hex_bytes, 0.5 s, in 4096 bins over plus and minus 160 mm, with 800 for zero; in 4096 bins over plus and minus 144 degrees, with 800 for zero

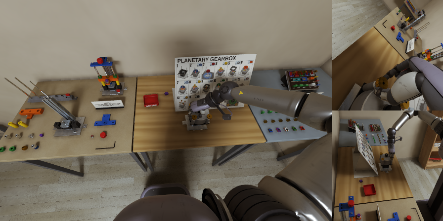R 136 542 324, 2 100 -1, -100 2 8, 11, tips 14 24 104, 12 56 106, 6 37 53, -8 36 47. Base. Camera 669, 0 83 55, 100 0 0

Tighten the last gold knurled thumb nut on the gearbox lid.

7FE8007FC7FC80284EFFF7F37FF800800800800800800800800800800800800800
